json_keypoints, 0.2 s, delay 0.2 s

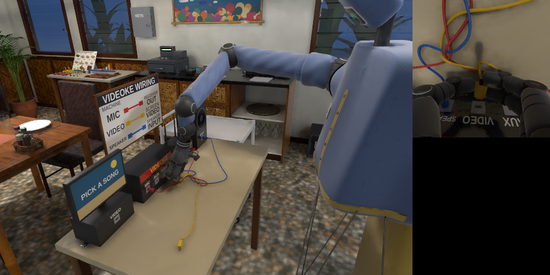R 764 -122 42, 25 -2 -97, 13 99 2, 12, tips 0 -20 158, 15 10 159, -15 18 160. Base. Camera 351 916 747, 22 -88 -42, -97 -23 -3
{"arm": {"points": [733.4, -120.6, 157.8, 761.8, -138.0, 41.5, 765.8, -106.8, 42.0], "thumb": [0.0, -20.0, 158.0], "index": [15.2, 9.9, 159.5], "middle": [-15.2, 18.1, 159.6]}, "base": [0.0, 0.0, 0.000]}

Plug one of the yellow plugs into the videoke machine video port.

{"arm": {"points": [746.1, -120.8, 157.3, 774.0, -133.8, 40.8, 776.8, -114.0, 41.0], "thumb": [0.0, -13.5, 154.9], "index": [15.2, 4.3, 156.9], "middle": [-15.2, 13.1, 157.5]}}
